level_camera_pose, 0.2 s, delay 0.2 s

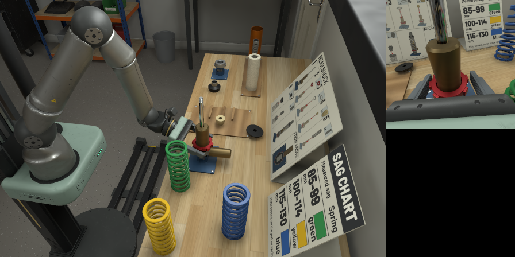R 9 722 697, 88 33 -34, -36 0 -93, 81. Camera 800, -3 68 74, 100 4 0
R502680424588533466464500407081

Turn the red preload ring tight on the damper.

R501681426588533465463500407079
